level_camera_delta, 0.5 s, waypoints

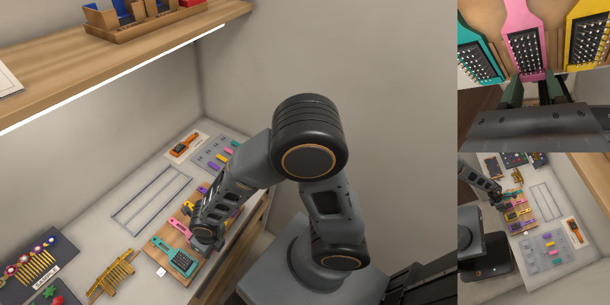R -54 703 264, 0 100 2, 57 -1 82, 42. Base. Camera 759, 0 73 68, 100 -1 0

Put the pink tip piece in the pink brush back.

R500504499499500501490
